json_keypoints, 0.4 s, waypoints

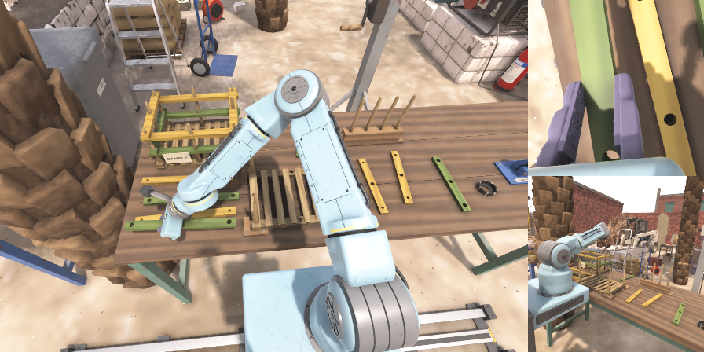R 367 435 81, 4 67 -74, 100 -6 0, 25. Base. Head -6 54. Camera 13 177 756, 58 -6 -81, -10 -100 0
{"arm": {"points": [362.8, 354.0, 169.9, 345.0, 435.9, 81.1, 389.9, 433.3, 81.1]}, "base": [0.0, 0.0, 0.000], "head": [-0.100, 0.950]}

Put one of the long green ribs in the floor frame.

{"arm": {"points": [380.5, 319.1, 311.6, 366.6, 400.6, 222.7, 403.6, 398.5, 222.7]}, "base": [0.0, -0.1, 0.000]}
